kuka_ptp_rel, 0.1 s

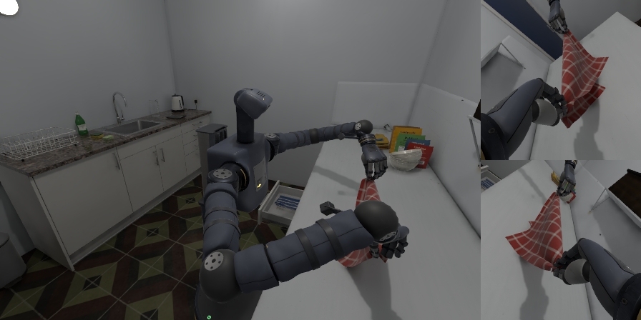R joints 86 62 -65 98 113 -70 -40, 536 -231 1077, 17 12 -98, 28 95 16, 0, tips 15 38 125, 22 52 126, 1 52 127, -12 47 121, -28 48 110. L joints 83 60 -62 102 108 -69 -32, 534 209 1077, 18 -11 -98, -33 93 -16, 0, tips 18 -44 122, 22 -58 126, 4 -56 125, -13 -50 122, -28 -52 109. Torso joints 644. Base. Camera 411 -760 1525, -41 81 -41, 89 45 -1

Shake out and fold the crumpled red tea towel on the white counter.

R: PTP_REL {A1 -0.57, A2 -0.92, A3 -0.71, A4 -1.46, A5 -0.81, A6 0.95, A7 -0.52}
L: PTP_REL {A1 -0.88, A2 -1.04, A3 -0.28, A4 -1.79, A5 -0.51, A6 0.55, A7 -1.39}
